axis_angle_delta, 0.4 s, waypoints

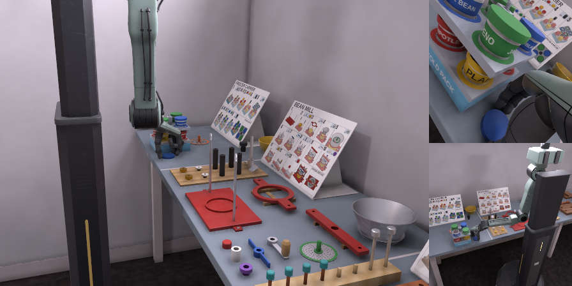R 247 461 19, 0 0 -100, 92 39 0, 61, tips 20 16 149, 31 95 150, 8 96 150, -13 49 80. Base. Camera -120 -1259 600, 31 91 -29, 95 -32 2

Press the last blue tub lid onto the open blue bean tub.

position: 0.0 0.0 -0.1; gripper: 3.8; thumb: 0.0 0.4 0.0; index: -0.1 -0.5 0.0; middle: 0.1 -0.5 0.0; ring: 0.0 0.0 -0.1
